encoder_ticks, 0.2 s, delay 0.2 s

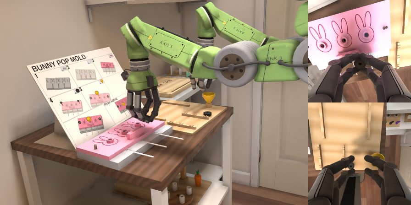R joints -11 -35 87 69 114 150 -141, 449 -144 116, 14 -4 -99, -3 -100 3, 23, tips 18 -19 147, 18 19 146, -18 20 147, -18 -20 146. L joints -5 -13 84 39 57 -143 134, 510 158 86, -1 0 -100, -31 -95 1, 0, tips 19 7 145, 18 -6 145, -18 -6 145, -18 8 145. Torso joints 745. Base. Camera 29 862 396, 51 -81 -30, -86 -51 -7
1924,1647,3039,2837,3350,3751,447,23,18,-19,147,18,19,146,-18,20,147,-18,-20,146,1990,1901,3005,2491,2695,416,3571,0,19,7,145,18,-6,145,-18,-6,145,-18,8,145,745,0,0,2048

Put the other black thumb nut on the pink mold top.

1874,1646,2988,2830,3341,3814,436,23,18,-19,147,18,20,146,-18,20,146,-18,-20,146,2122,2056,2935,2361,2620,516,3741,0,19,1,142,18,5,140,-18,4,141,-18,-3,140,746,0,0,2048
